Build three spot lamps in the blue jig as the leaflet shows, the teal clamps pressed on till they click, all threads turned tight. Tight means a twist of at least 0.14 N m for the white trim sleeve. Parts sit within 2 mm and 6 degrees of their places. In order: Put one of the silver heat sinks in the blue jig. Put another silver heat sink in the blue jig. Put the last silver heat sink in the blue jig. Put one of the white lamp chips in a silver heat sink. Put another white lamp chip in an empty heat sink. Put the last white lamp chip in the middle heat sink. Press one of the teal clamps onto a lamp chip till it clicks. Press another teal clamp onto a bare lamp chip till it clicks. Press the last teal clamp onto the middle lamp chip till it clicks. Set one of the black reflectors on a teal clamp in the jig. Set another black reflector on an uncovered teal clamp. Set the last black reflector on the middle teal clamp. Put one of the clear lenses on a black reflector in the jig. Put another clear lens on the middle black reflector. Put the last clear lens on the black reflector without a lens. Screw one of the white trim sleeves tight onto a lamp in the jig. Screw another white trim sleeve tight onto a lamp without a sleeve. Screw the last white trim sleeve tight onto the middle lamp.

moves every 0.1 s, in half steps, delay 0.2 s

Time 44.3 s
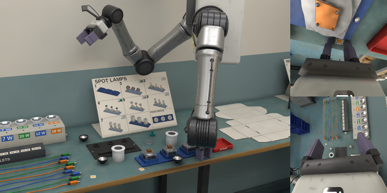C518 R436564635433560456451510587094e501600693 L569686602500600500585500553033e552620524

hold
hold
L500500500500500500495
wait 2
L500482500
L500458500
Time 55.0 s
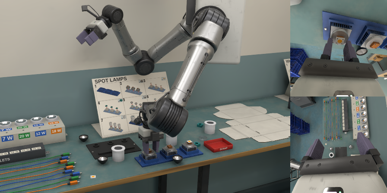C518 R436564635433560456451510587094e501600693 L510672590500600500591500541033e522603513

L432482463500510500500
L409496452500512500500
L400498447500512500500
L397498447500512500500
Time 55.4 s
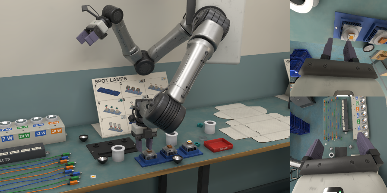C518 R436564635433560456451510587094e501600693 L498668584500600500594500535033e518596509

L399500446500514500500
L397500447500514500500
L400500447500514500500
L400502447500514500500
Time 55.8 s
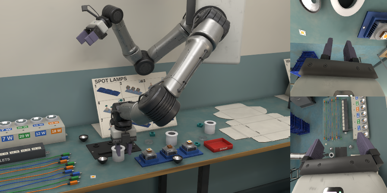C518 R436564635433560456451510587094e501600693 L477668573500600500596500526033e513590507

L401508447501514502500e470482511
L412524455501512502500e471492522
L439548468498508501500
L468556485
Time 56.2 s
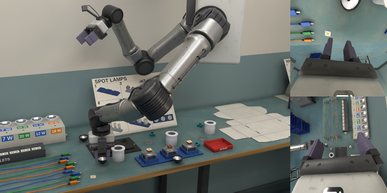C518 R436564634433560456451510587094e501600693 L457670562500600500598500517033e507586509

L490544494
L499522498
hold
hold
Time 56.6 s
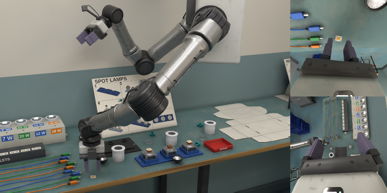C518 R436564635433560456451510587094e501600693 L453678559500600500599500516033e506590514

hold
L500502500
hold
hold
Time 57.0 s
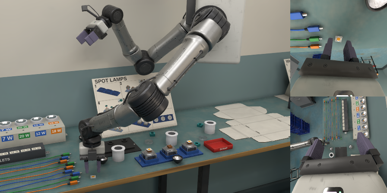C518 R436564635433560456451510587094e501600693 L453679560500600500599500516033e506590514

L500516500
L500532500
L501536502
L501528502
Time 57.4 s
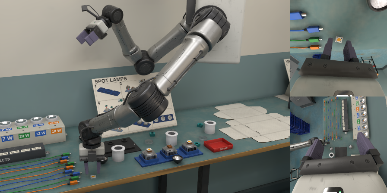C518 R436564634433560456451510587094e501600693 L453682559500600500599500516033e506592515

L499516498
hold
hold
L500502500500502500483
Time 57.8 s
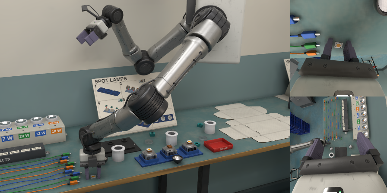C518 R436564635433560456451510587094e501600693 L453686560500600500599500516033e506593517

hold
L500502500500500500500
hold
hold
hold
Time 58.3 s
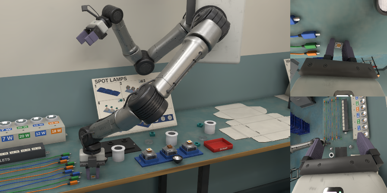C518 R436564635433560456451510587094e501600693 L453686560500600500599500515020e506593517

hold
L502502499500500500496
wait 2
L502480499
L504456503
L513428509
L531420518500498500500
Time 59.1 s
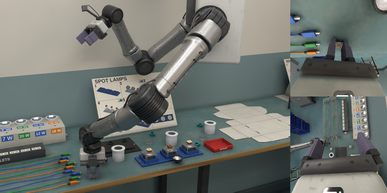C518 R436564635433560456451510587094e501600693 L454682560500600500599500515019e506592515

L558434531500494500500
L580458543502492499500
L594482553501490497500
L597494554499490498500e517512494
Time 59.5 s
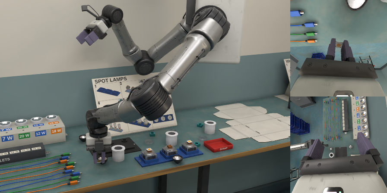C518 R436564634433560456451510587094e501600693 L464669565499600500598501519019e510587507

L597500554500490500500
L596500553500492500500
L596502553502492499500
L595502555502490499500
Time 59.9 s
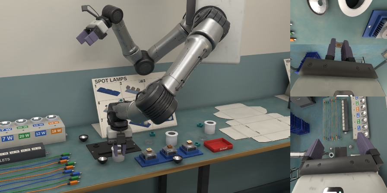C518 R436564635433560456451510587094e501600693 L483668576499600500597501525019e514591507

L595500555500490500500
L597500554500490500500
L597500554500492500500
L596500553499492498500
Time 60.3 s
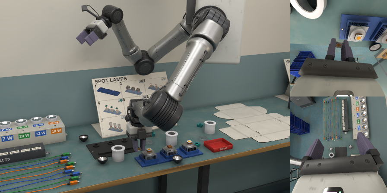C518 R436564635433560456451510587094e501600693 L500668586499600500595501531019e517596510

L594500553499490498500
L593500552502490499500e527544540
L583502545502492499500
L565504536500494500500
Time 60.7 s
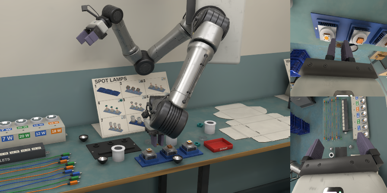C518 R436564635433560456451510587094e501600693 L522668599500600500592500538019e524608518

L538508521
L516512510
hold
L499504498
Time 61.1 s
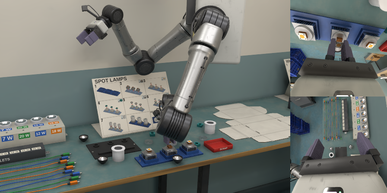C518 R436564635433560456451510587094e501600693 L531669604500600500591500541019e528613523

hold
hold
L500502500
L500504500
L500508500
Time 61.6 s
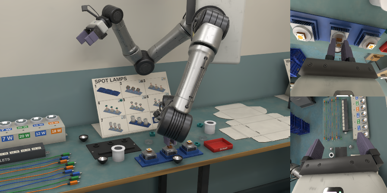C518 R436564635433560456451510587094e501600693 L531670604500600500591500541019e528613523

L500510500
L500510500
L500510500
hold
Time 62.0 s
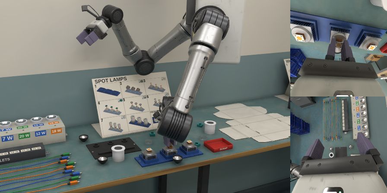C518 R436564635433560456451510587094e501600693 L531671604500600500591500541019e528613523

hold
hold
L500502500500500500514
hold
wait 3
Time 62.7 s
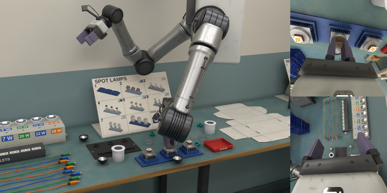C518 R436564635433560456451510587094e501600693 L531672604500600500591500541019e528613523

hold
hold
hold
L498490505
L497472513500502500500
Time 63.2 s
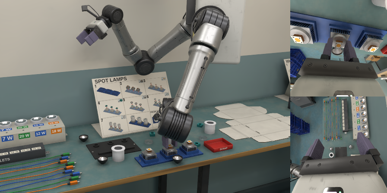C518 R436564635433560456451510587094e501600693 L531673604500600500591500541033e528613523

L488468535500506500507
L480482566500510500500
L473496592500514500500
L470498605500516500500
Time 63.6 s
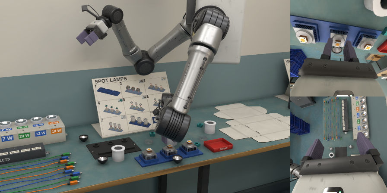C518 R436564634433560456451510587094e501600693 L529668610500600500593500537033e525615529

L469498603500516500500e460514603
L467500604500516500500
L469500603500516500500
L470500605500516500500
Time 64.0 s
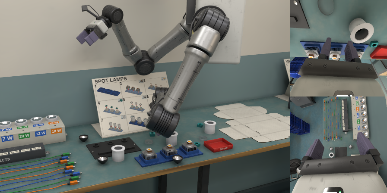C518 R436564635433560456451510587094e501600693 L523668629500600500596500528040e519619545

L469502603500518500500
L468510601500518500500
L474526582503514501500
L484546557503508501500
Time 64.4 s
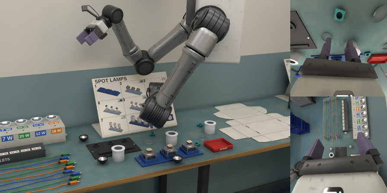C518 R436564635433560456451510587094e501600693 L516669653500600499599500514040e513618571

L491550527
L496536511
L498520501500500500500
hold
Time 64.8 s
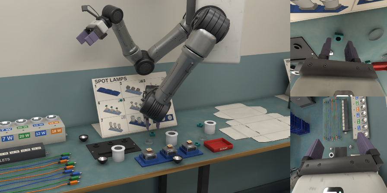C518 R436564635433560456451510587094e501600693 L513677661500600500599500511040e514618579

L502502499
hold
hold
L499514498
L499526498
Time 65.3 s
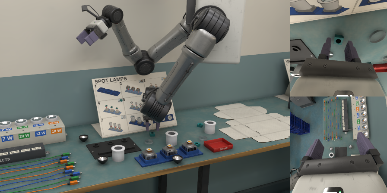C518 R436564635433560456451510587094e501600693 L513678661500600500599500511040e514618580

L501532497
L502526499
L500516500
hold
